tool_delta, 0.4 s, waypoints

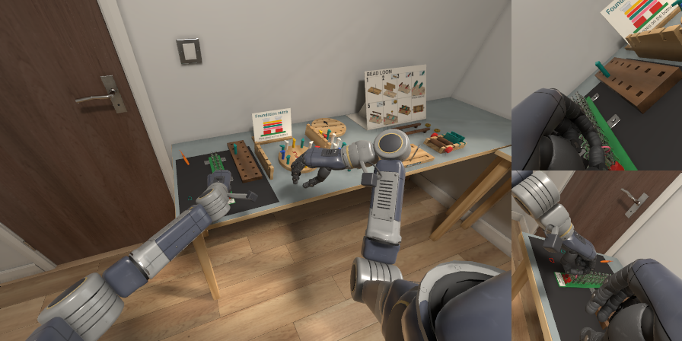R 132 425 443, -32 94 13, -87 -35 35, 14, tips 15 32 124, 21 62 126, 3 62 125, -13 62 122, -27 64 110. L -105 559 546, -3 90 42, 6 43 -90, 0, tips 18 -40 106, 19 -50 108, 7 -45 63, -10 -43 56, -22 -42 51. Base. Camera 597, 0 65 76, 100 0 0

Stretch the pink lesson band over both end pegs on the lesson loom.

R500500500t500501500i500500500m500500500r500500500l500500500 L501508498500500500501t501494496i501506497m500500500r500500500l500500500 B500500500
